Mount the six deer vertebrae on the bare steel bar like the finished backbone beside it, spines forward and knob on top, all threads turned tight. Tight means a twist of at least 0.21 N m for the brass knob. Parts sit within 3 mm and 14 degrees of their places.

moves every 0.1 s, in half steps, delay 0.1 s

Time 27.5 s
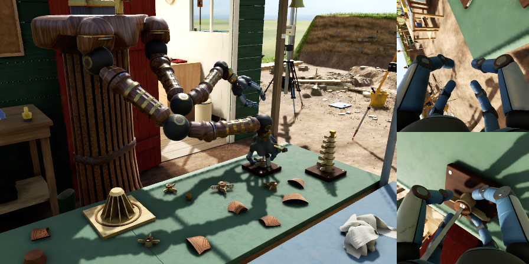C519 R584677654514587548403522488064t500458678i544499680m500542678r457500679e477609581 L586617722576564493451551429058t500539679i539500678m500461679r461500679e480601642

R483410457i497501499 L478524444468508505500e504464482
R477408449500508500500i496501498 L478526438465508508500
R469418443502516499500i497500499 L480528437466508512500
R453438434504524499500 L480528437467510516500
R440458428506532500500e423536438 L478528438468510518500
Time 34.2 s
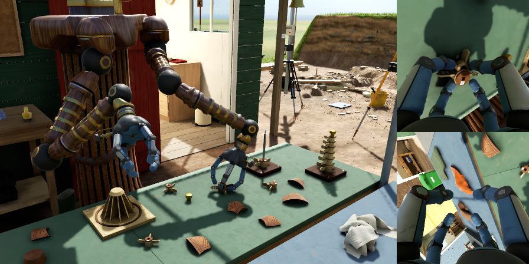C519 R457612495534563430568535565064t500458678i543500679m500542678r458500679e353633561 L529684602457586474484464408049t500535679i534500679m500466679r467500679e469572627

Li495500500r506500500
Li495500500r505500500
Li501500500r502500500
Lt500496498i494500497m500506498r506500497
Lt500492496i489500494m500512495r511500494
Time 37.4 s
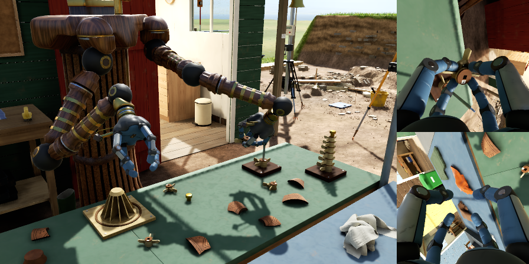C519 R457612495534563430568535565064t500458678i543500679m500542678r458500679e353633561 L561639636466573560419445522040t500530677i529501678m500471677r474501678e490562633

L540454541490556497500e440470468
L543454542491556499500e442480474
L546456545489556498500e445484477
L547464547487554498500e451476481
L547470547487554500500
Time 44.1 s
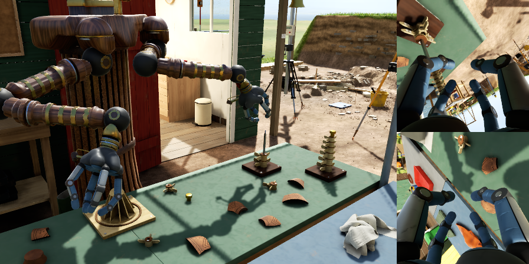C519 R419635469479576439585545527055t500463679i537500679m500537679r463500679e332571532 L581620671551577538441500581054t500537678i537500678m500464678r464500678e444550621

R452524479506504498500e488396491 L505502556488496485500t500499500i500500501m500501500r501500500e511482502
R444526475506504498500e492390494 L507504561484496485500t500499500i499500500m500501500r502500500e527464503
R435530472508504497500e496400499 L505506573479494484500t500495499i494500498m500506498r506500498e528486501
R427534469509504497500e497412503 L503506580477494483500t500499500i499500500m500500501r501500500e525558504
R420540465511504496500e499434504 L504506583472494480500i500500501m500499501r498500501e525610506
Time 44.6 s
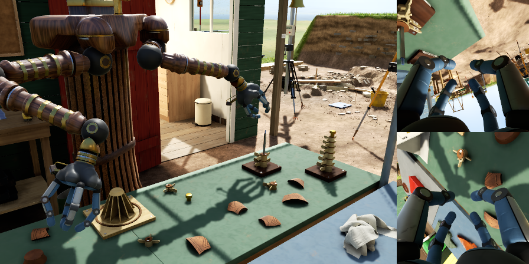C519 R404644462478580444587541526055t500463679i537500679m500537679r463500679e328547532 L583620687561573529439521576047t500533678i534500678m500467678r468500678e450544622

R416544460511504496500e499454504 L507500585470496481500e545594512
R416546460509504495500e501472504 L504496583468498482500e564560518
R418546461509504495500e499488503 L504492582467498484500r499500500
R419550463509506497500e498506501 L501488580466498487500
R426552465508506497500e502524495 L501486574466498489500
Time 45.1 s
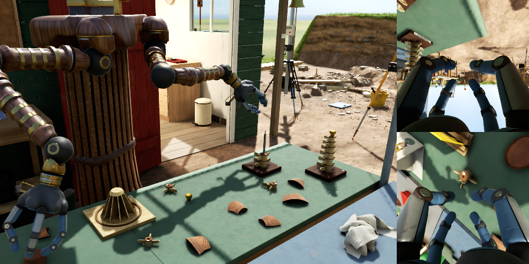C519 R381657451479586453590535526055t500463679i537500679m500537679r463500679e327535533 L585620709572568512442551563048t500534679i534500679m500466679r466500679e465565625

R445554471506502498500 L499484562469498492500
R465550479504500499500 L499486549475498494500
R483538489 L499490534484500497500
R495522498 L500494519491500499500
L499496509
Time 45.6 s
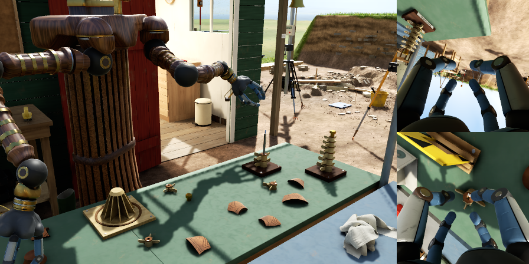C519 R368671444480589458591532525055t500463679i537500679m500537679r463500679e327543532 L585616723576564496445569547049t500534679i534500679m500466679r466500679e488564633

hold
hold
R499498503
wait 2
L499502504
hold
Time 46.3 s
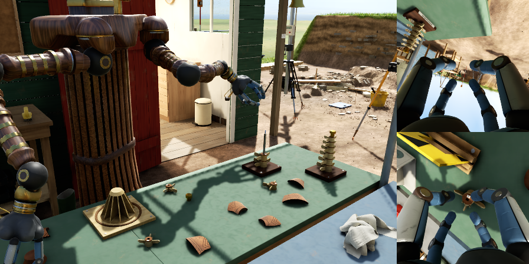C519 R368673443480588458591533525055t500463679i537500679m500537679r463500679e327544532 L585616724577564496445569546049t500534679i534500679m500466679r466500679e490563633

hold
hold
R504512499500502500500
R506528494
R504536492
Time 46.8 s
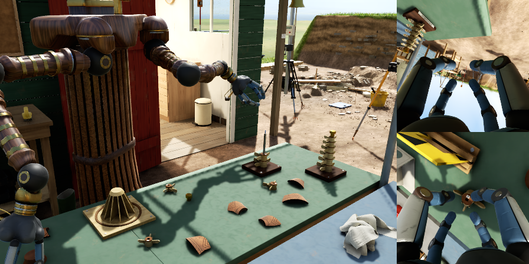C519 R369675443480589458591533525055t500463679i537500679m500537679r463500679e328545532 L585616724577564496445569546049t500534679i534500679m500466679r466500679e490564633

R495532493500500500500e514530491
R495530498e516524490
R497522497
R497514497
R496510501
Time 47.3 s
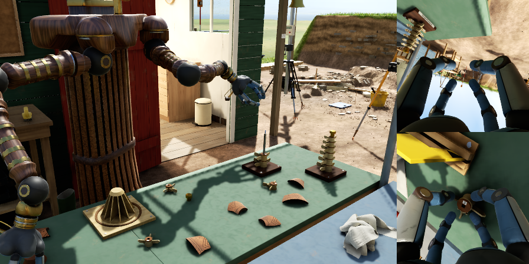C519 R368684441479589459591533525055t500463679i537500679m500537679r463500679e331552530 L585616724577564496445569546049t500534679i534500679m500466679r466500679e490564633

R498502501
Ri501500500
Rt500505500i495500500m500496500r505500500
hold
Rt500505500i495500500m500496500r506500500
Rt500505500i495500500m500496500r506500500
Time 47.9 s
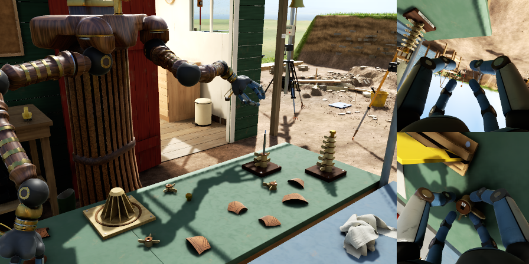C519 R368685440479589459591533525048t500467679i533500679m500535679r466500679e331553530 L586616724577564496445569546049t500534679i534500679m500466679r466500679e490564633

Rt500505500i500501500m500496500r501500499
Rt500505500i500500499m500496500r500500499
Rt500505500i500500499m500495500
Rt500501500m500495500
Rt500503498i494500498m500496498r506500498
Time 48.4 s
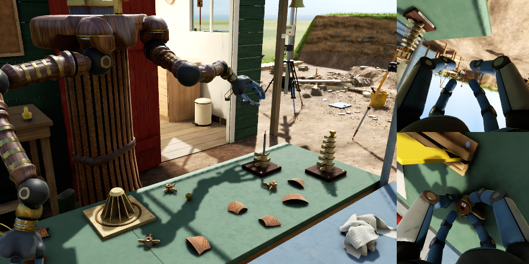C519 R368685440479589459591533525037t500473679i533500679m500530679r467500679e331553530 L586616724577564496445569546049t500534679i534500679m500466679r466500679e490564633

Rt500506496i489500496m500492495r511500495
Rt500509495i486500494m500488494r515500494
Rm500490495r512500495
Rt500508496i488498495r510500496
hold
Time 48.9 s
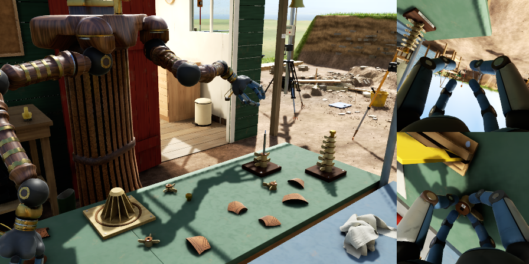C519 R368684440480589459591533525033t500475678i530501678m499527678r471500677e331553530 L586616724577564496445569546049t500534679i534500679m500466679r466500679e490564633

hold
R498484501
R501466504
R514450516498492501500
R531442533496484501500
R552444549496476501500
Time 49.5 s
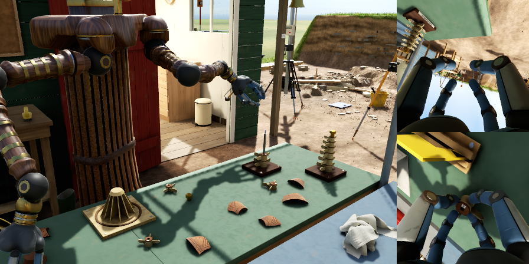C519 R370679441480588458591533527031t500475678i530500678m499526677r471500677e329549531 L585616724577564496445569546049t500534679i534500679m500466679r466500679e490564633

R567454563496472499500e494462506
R577462566494470500500e501468502
R578464563494470500500i488497495m502492496r509499496e503470501
R578466563494470500500e508474497
R578466563496470499500e508480497
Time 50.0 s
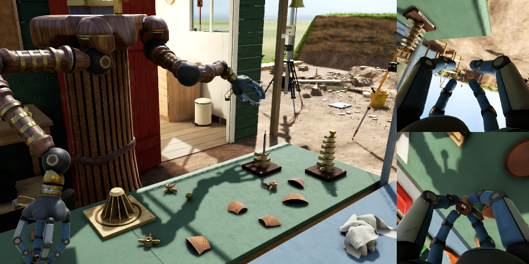C519 R388666456492586449581536547031t500475678i530500678m499526677r471500677e326537533 L586616724577564496445569546049t500534679i534500679m500466679r466500679e490564633

R580464563495470498500e508482497
R578466563495470498500e508488497
R580466563495470498500e513490493
R582468562495470498500t500508496r509497496e514490491
R582468562495468498500e517492490
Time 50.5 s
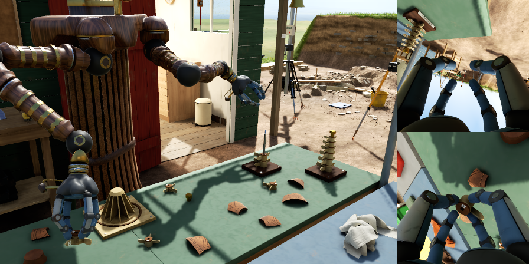C519 R411657473507583444565539566031t500475678i530500678m500526677r471500677e328532533 L585616724577564496445569546049t500534679i534500679m500466679r466500679e490564633

R580470563497470497500e519494489
R577468562497470497500e521492488
R580468563497468497500e529492485
R580470565497470497500e527492482
R579472565497470497500e536496481
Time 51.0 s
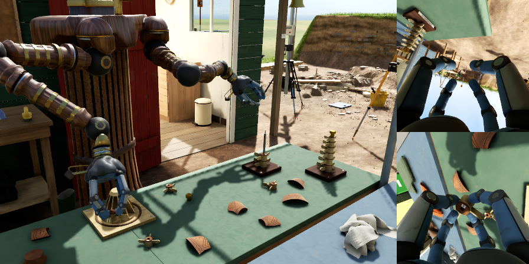C519 R435649489525580446543541580031t500475678i530500678m500526677r471500677e333529530 L585616724577564496445569546049t500534679i534500679m500466679r466500679e490564633

R578472563499470496500e536490481
R579472565499468496500e540490481
R577472568499468496500e544488480
R577474568499468496500e544494480
R577474568501470496500t500509496m502493497r509497497e532518482
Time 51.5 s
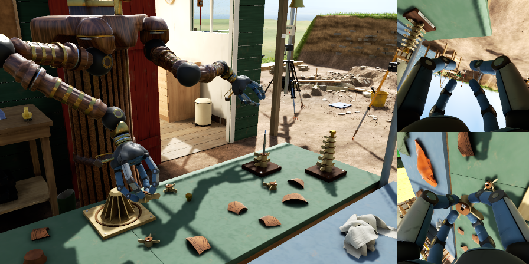C519 R458641507542578454520542589031t500475678i530500678m500526677r471500677e344527524 L586616724577564496445569546049t500534679i534500679m500466679r466500679e490564633

R575476569501470497500
R574478571501468497500
R575478573499468498500e560492478
R573478574499468498500e570490481
R571480574501468497500e555508482
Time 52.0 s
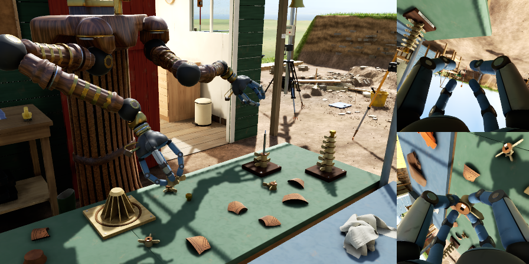C519 R480636526555577468494542591031t500475678i530500678m500526677r472500678e357528519 L585616724577564496445569546049t500534679i534500679m500466679r466500679e490564633

R570482577502470499500
R570482577502470499500
R570482577502468499500e583482489
R569484579502468499500e589472494
R568484582503468501500e597470499
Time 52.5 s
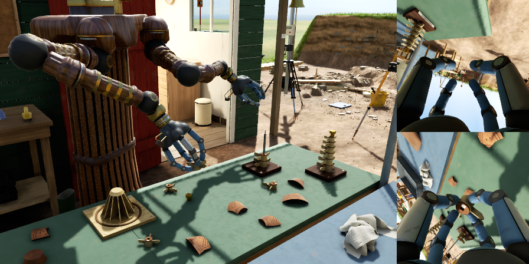C519 R502631549562578489465541584031t500475678i530500678m500526677r472500678e381525514 L585616724577564496445569546049t500534679i534500679m500466679r466500679e489564633

R568486582501470502500e590488497
R566488583501470502500e587500499
R564490583503468501500t500509495m502494497r508496496e594488509
R564488583501468502500e604468518
R563490586501470502500e609466527
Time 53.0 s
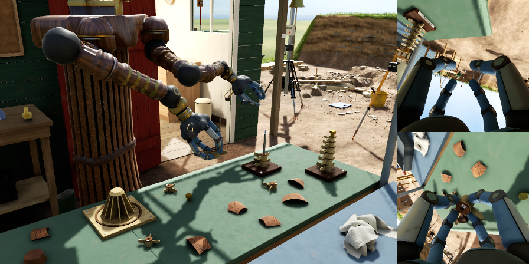C519 R519628570561579506443539572031t500475678i530500678m500526677r472499678e401522514 L586616724577564496445569546049t500534679i534500679m500466679r466500679e489564633

R563490588499470504500e600484524
R563492586499470504500m501492496r508500496e597490529
R561492587499470504500i487498494e596496531
R561492587499470503500e592512531
R561492589499470503500e591518533
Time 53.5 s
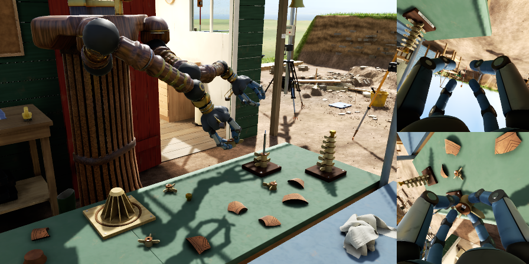C519 R537627593554581523423536553031t500476677i530499678m501527678r472497678e429517522 L586616724577564496445569546049t500534679i534500679m500466679r466500679e489564633

R561494589499468504500e594510543
R561496589498468505500
R561496589497470503500t501507497m500491496r509501497
R561496589497470503500
R563494588497470503500
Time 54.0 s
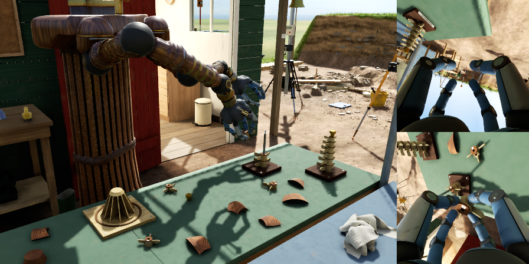C519 R555626618541584536410533527031t500476677i530499678m501527678r471498678e454520533 L586616724577564496445569546049t500534679i534500679m500466679r466500679e489564633

R563494588495470504500
R563496588495470504500
R565498587495470504500t501506497i488499495m499490495r509501495
R564498583496472501500
R560502574496474499500
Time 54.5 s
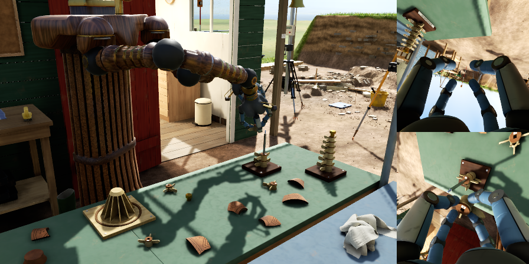C519 R573625641525587543404529498031t500477677i529499677m501527678r471498678e476534549 L586616724577564496444569546049t500534679i534500679m500466679r466500679e489563633

R552506562496478499500
R531510540496486499500
R513512519497494499500
R503506503i489499496m499489495r510502496
R497500499
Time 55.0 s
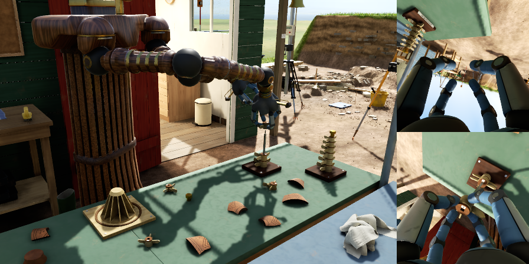C519 R585628655516589543406527480031t500477677i529499677m501527678r471498678e489542566 L586616724577564495444569546049t500534679i534500679m500466679r466500679e489563633

hold
hold
hold
Rt501505497i490500495m498489494r511503495
hold
R497498499
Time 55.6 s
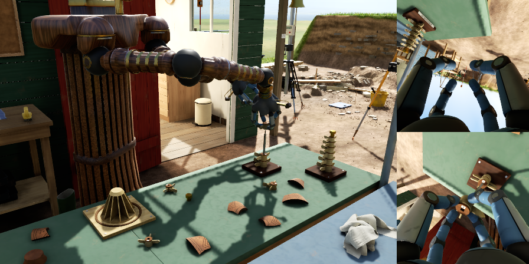C519 R585628655517589543406528480031t500477677i529499678m501527678r471499678e489543566 L586616724577564496445569546049t500534679i534500679m500466679r466500679e489564633

hold
hold
Rt501505498i490501496m497489495
hold
R499498503501500502500
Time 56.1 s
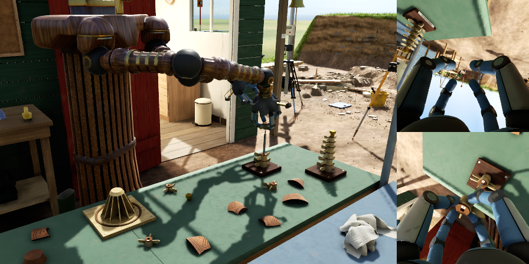C519 R585628655517588543406528480031t500477677i529499677m501527678r471499678e489543565 L586616724577564495445569546049t500534679i534500679m500466679r466500679e489564633

R497496503502502506500t501505497m497489494r511504494
R496496501503504508500t501505497
R498498501501504508500t501505498
R499498503501504510500t501504498
R499498503501504510500t501504498r512504495
